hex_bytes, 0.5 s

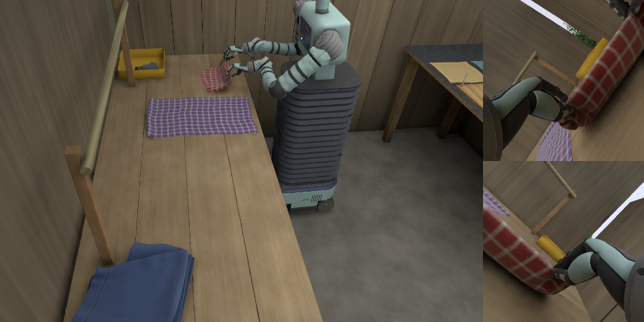R -58 1013 2085, -63 77 -9, -77 -63 -5, 0, tips 10 31 104, 18 39 104, 3 41 106. L -28 1017 1879, -62 78 -10, 79 60 -14, 0, tips 16 -35 103, 19 -48 105, 3 -42 105. Base. Camera 1893, 2 66 75, 100 -4 0

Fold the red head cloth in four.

7E35C87E975381F7FBFFF800800800800800800800800800887A277EC8C97C1809FFF800800800800800800800800800800800800
